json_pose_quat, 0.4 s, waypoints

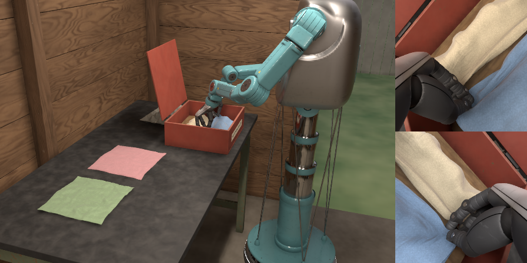R 447 -105 884, -24 -2 -97, 97 7 -24, 0, tips 20 42 122, 28 52 124, 7 46 123. L 439 98 880, -24 1 -97, -97 6 24, 0, tips 15 -46 121, 21 -50 125, 4 -53 124. Base. Camera -45 1777 1618, 28 -88 -39, -95 -31 1
{"right": {"position": [0.447, -0.105, 0.884], "rotation": [0.082, -0.676, -0.727, 0.089], "gripper": 0.000, "thumb": [0.020, 0.042, 0.122], "index": [0.028, 0.052, 0.124], "middle": [0.007, 0.046, 0.123]}, "left": {"position": [0.439, 0.098, 0.880], "rotation": [0.083, 0.678, -0.725, -0.088], "gripper": 0.000, "thumb": [0.015, -0.046, 0.121], "index": [0.021, -0.050, 0.125], "middle": [0.004, -0.053, 0.124]}, "base": [0.000, 0.000, 0.000]}

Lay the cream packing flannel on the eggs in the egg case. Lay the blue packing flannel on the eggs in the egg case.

{"right": {"position": [0.452, -0.105, 0.875], "rotation": [0.081, -0.676, -0.727, 0.088], "thumb": [0.020, 0.066, 0.110], "index": [0.019, 0.037, 0.116], "middle": [0.005, 0.039, 0.119]}, "left": {"position": [0.444, 0.098, 0.874], "rotation": [0.082, 0.678, -0.725, -0.087], "thumb": [0.019, -0.068, 0.110], "index": [0.019, -0.027, 0.114], "middle": [0.005, -0.044, 0.119]}}
